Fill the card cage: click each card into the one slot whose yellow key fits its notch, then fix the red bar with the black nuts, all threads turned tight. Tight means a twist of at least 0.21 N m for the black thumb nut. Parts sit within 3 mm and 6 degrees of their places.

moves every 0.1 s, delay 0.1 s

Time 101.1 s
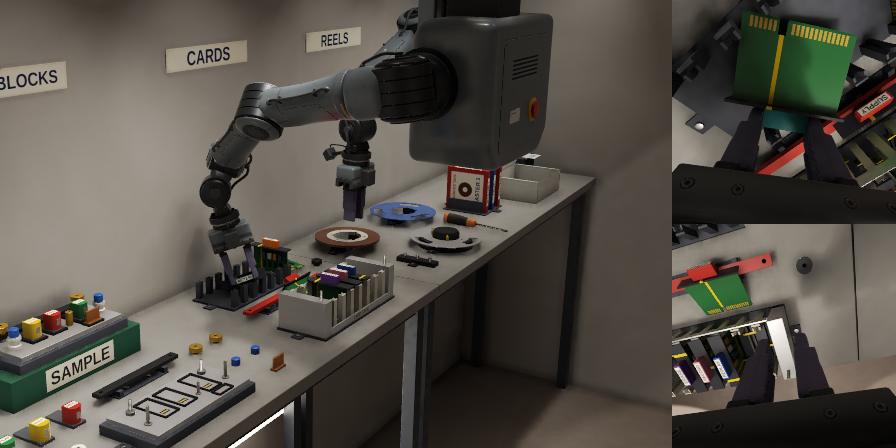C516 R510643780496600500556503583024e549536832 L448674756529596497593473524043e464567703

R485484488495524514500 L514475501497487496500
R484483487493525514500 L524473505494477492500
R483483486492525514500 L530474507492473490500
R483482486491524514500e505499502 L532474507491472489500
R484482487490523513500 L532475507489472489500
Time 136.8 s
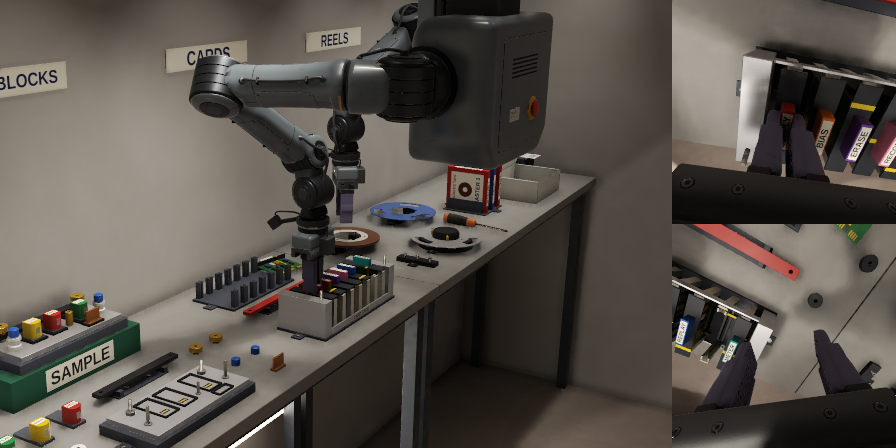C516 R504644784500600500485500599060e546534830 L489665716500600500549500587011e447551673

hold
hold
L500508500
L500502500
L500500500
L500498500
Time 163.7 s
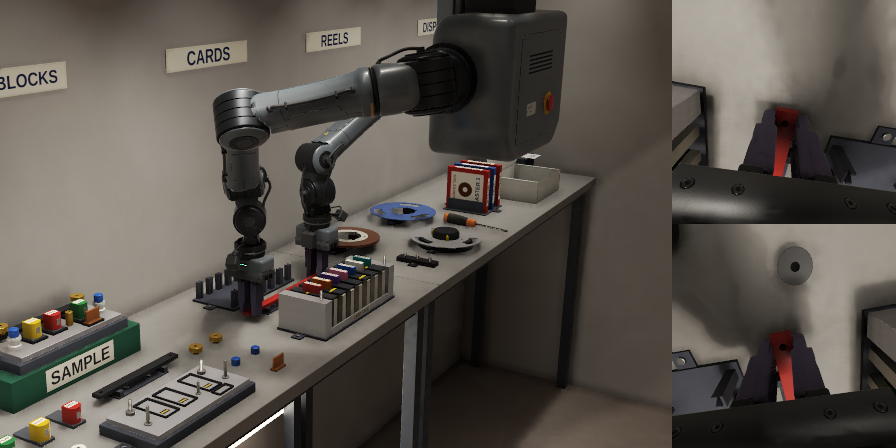C516 R488683786500600501586501450020e535570824 L454683727500600500413500550020e457566670

R499486501 L499486500e497488498
R499478501 L500478500
R500468500e501477509 L500468500
R501462500 L500462499
R502459498 L502460498
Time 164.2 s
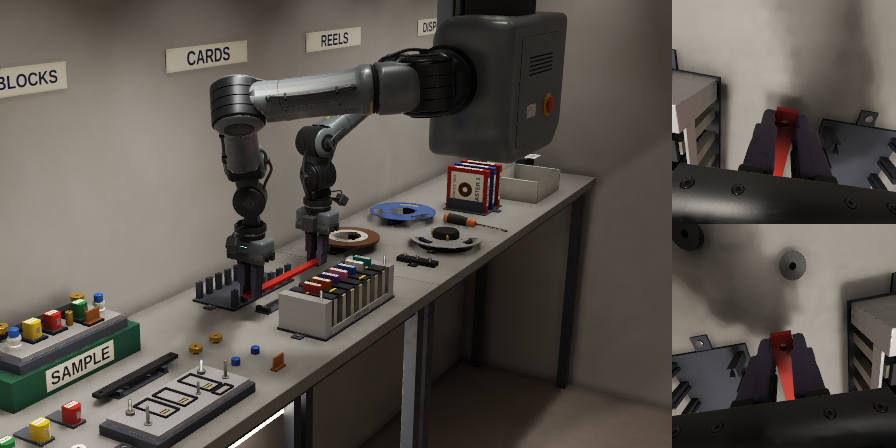C516 R488671786499600501586501450020e535564827 L454671727500600501413499550020e456559668

R508461495 L508461495
R519472488 L520471488
R530484482 L531484481
R537494478e505497506 L537494478e502495480
R538499477 L537499477e502500484
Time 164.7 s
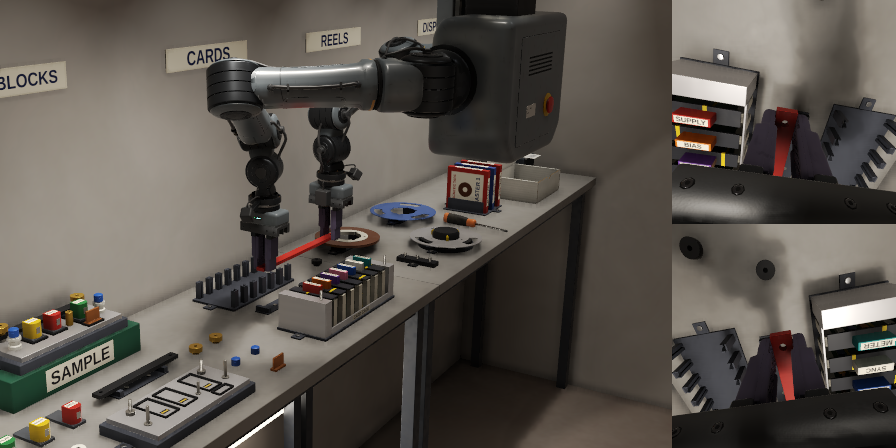C516 R498655780499600501587501450020e538555832 L465655721500600500413499549020e456550659

R537500477 L537500478e502503486
R537501477 L538501477e502503488
R536501478 L537500478
R534500479 L534500479
R528501482e493499493 L528501483
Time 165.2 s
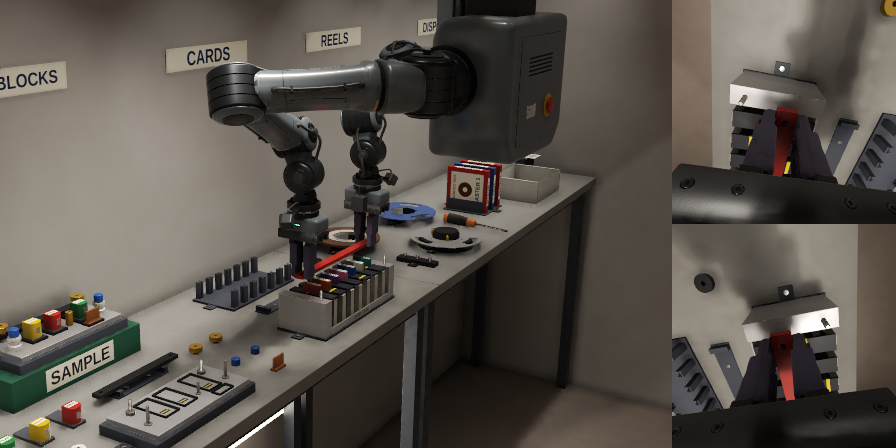C516 R519655769499600501586501450020e538557833 L486655710499600500413499549020e457551651

R521503486e490491490 L522503487
R511504493500499500500e493495492 L512504493
R505505497e497501497 L505505498
hold
hold
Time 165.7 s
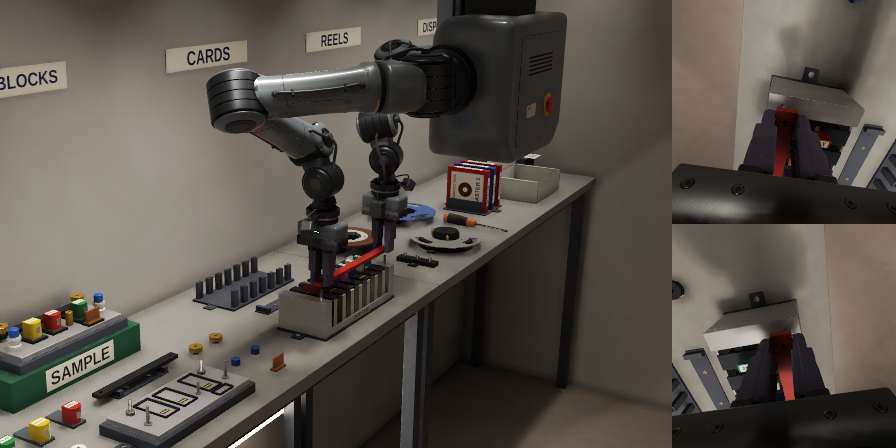C516 R528657764500600500587500450020e535556829 L494657705500600500413500549020e458554650

hold
L500500500
hold
R500501500 L501501500
R500503500 L501502500
R500505500 L500505500
R500507500 L500507500
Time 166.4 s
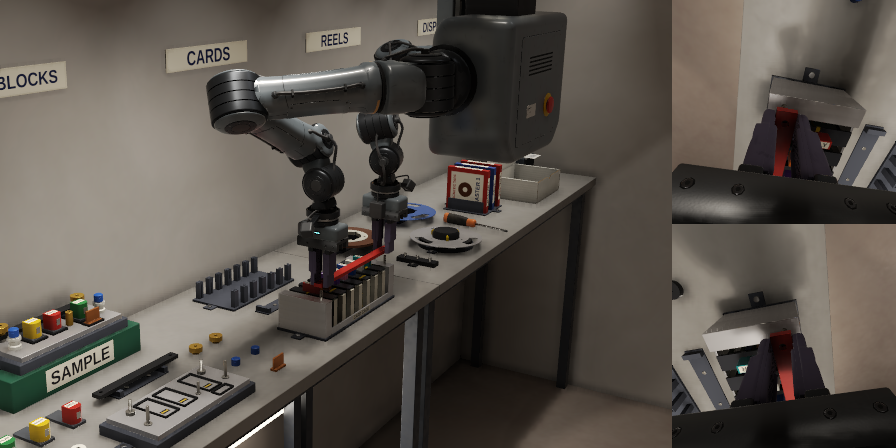C516 R528658764500600500587500450020e535556829 L494658705500600500413500549020e458555650

R500509499 L500509500
R501510500 L500510500
R500511500 L500511501
R499511500 L500511501
R500509500 L500509500
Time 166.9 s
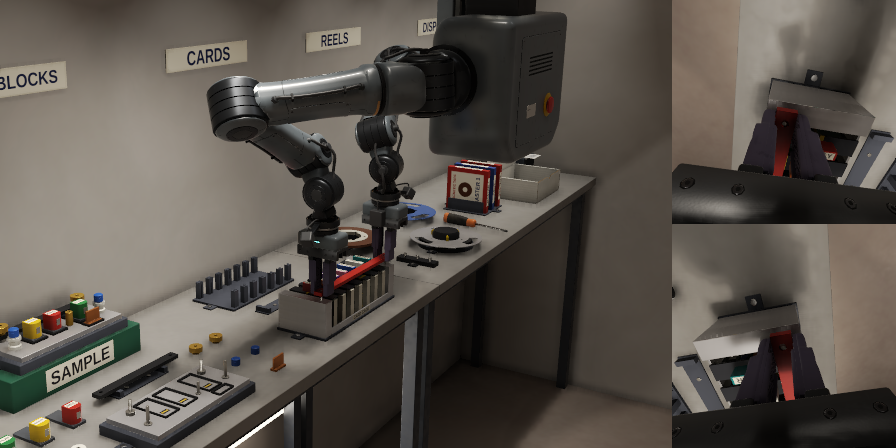C516 R528662764500600500587500450020e535560828 L494662705500600500413500550020e458558650

R500506500 L500506500
hold
hold
R499501500500500500511 L500501500500500500511
hold
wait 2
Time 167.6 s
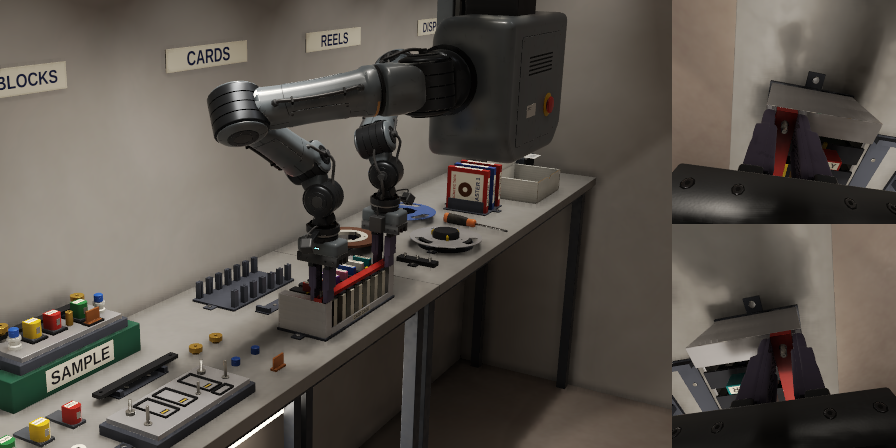C516 R528666764500600500587500450020e536562828 L494666705500600500413500550020e458560651

hold
R502501499
R502499499 L500498500
R502488499 L500488500
R500476500 L500477500e498484496
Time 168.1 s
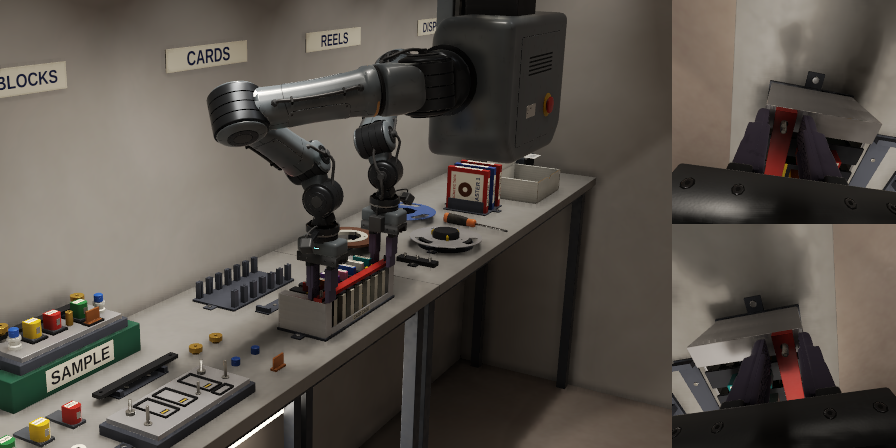C516 R528666764500600500587500450031e535562828 L494666705500600500413500550031e458560651

R499472501 L499472501e498480497
R499474500 L500474500e499483498
R501484500 L501484499
hold
R500500500
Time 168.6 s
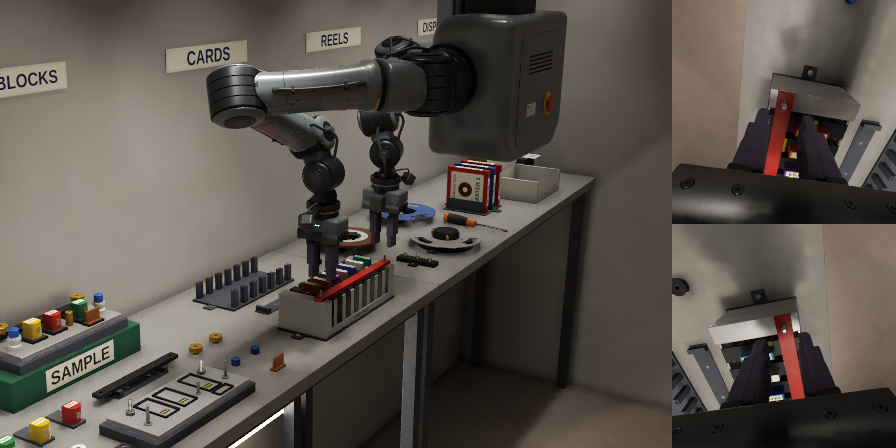C516 R528653764500600500587501450031e535554830 L494653705500600500413500550031e458552649

hold
hold
hold
B500496500
B500486500
B500475500
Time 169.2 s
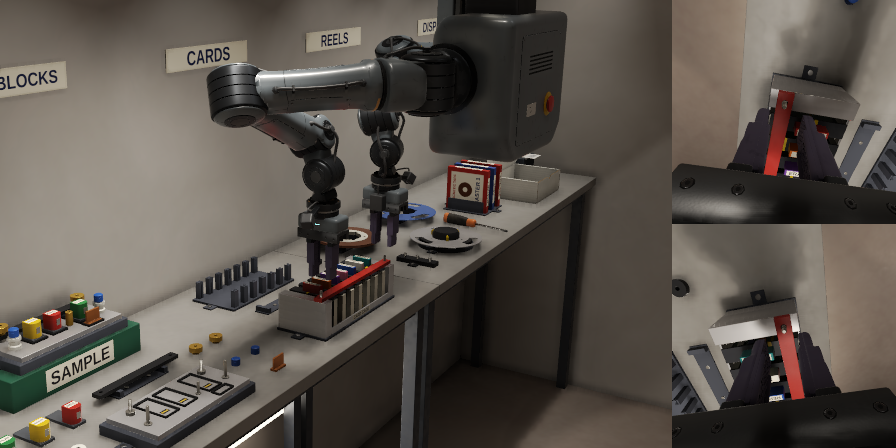C516 R528653764500600500587500450031e536554830 L494653705500600500413500550031e458552650

B500473500
B500483500
hold
L497499496
hold
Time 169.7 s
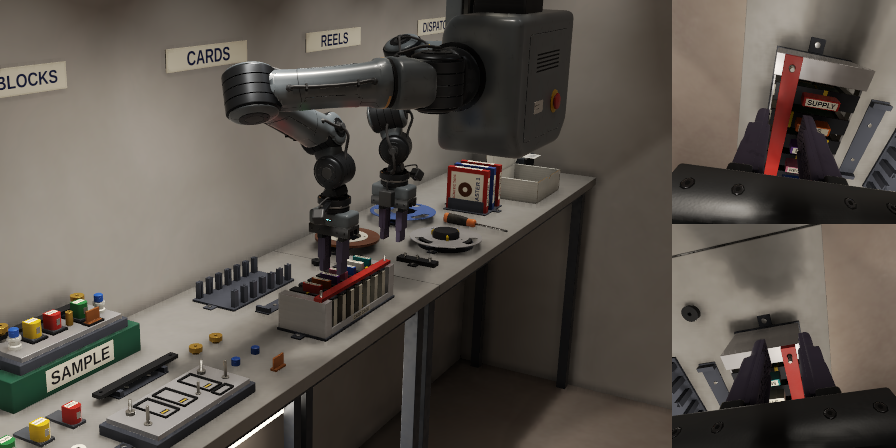C516 R533653773500600501587501450031e541554839 L500653714500600500413500550031e463552658

hold
hold
hold
R501499508 L501501508500498500511
R502497518 L501501518500495500500
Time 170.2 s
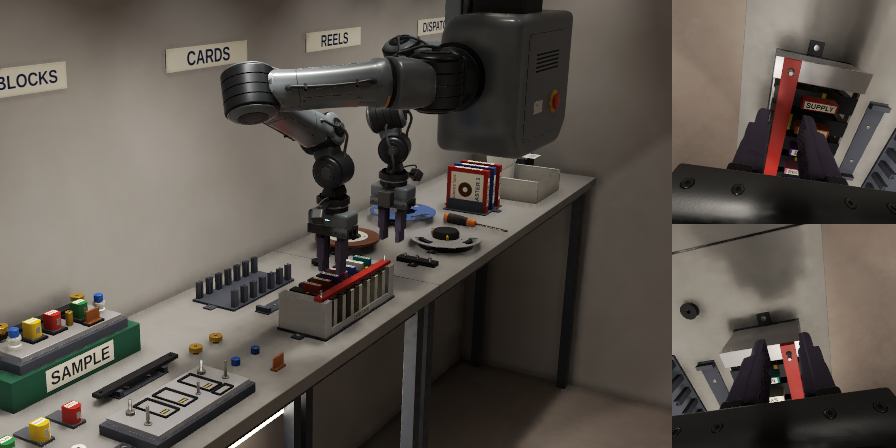C516 R533653772500600500587500450031e540554838 L499653714500600500413500549031e463552658

R503494532 L502502531500490500500
R504493541 L503503540500487500500
R505492548 L503503548500485500500
R506491550e545485532 L504503550500484500500e501504550
R506491551e547484528 L503503550500484500500e505504549
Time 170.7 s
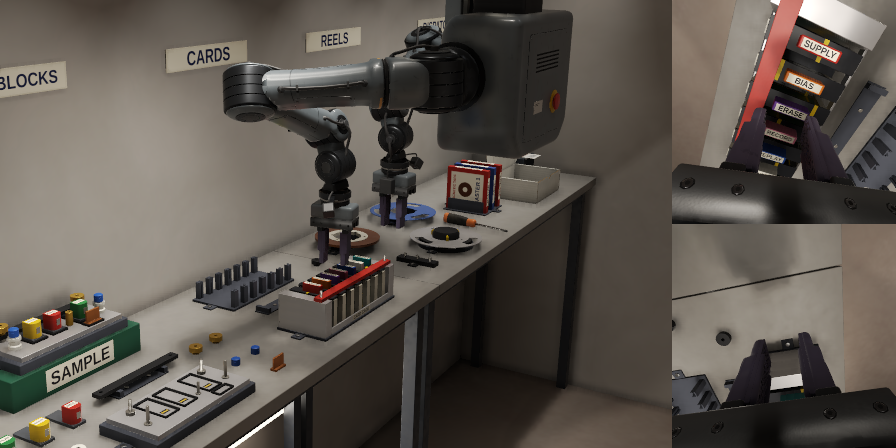C516 R534650793500600500587500450031e555549853 L500655734500600500404500528042e460554678

R505491551 L503504550500485500500e508506546
R505491548 L504504550500485500500e510507543
R504493544 L504503550501484500500e512506540
R503495533 L503503550501484500500
R502496521500500500500 L502503550500484500500
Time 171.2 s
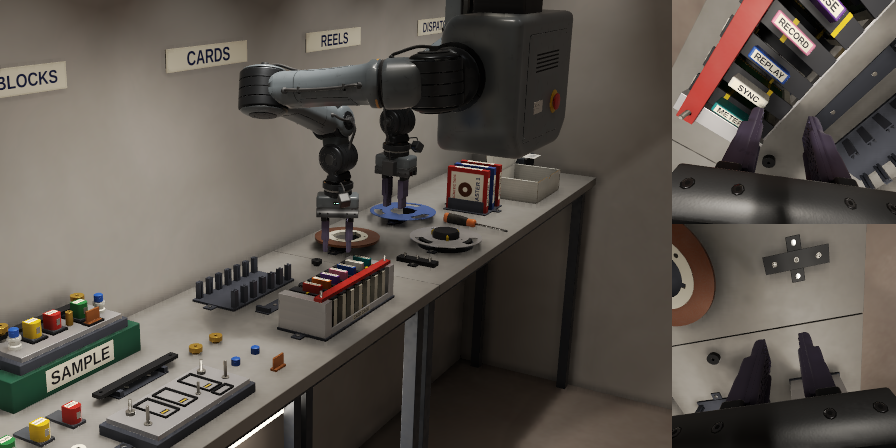C516 R536645820500600500587500450031e580542866 L501657762500600500400500498042e464558704

R502498510 L503504549500485500500
L503505549501485500500
L503510548500484500500
L503516545500484501500
R500500501 L503526535501485501500
